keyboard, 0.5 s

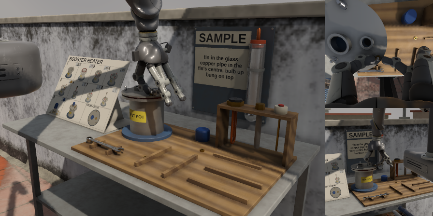R -34 206 960, 5 99 10, 70 3 -72, 15, tips 0 -21 159, 30 110 169, 0 17 160, -30 108 169. Base. Camera 385, 0 26 97, 100 0 0

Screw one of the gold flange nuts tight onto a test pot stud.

> x10 thumb 0 5 -1 index 0 8 -6 middle 0 -6 0 ring 0 10 -8
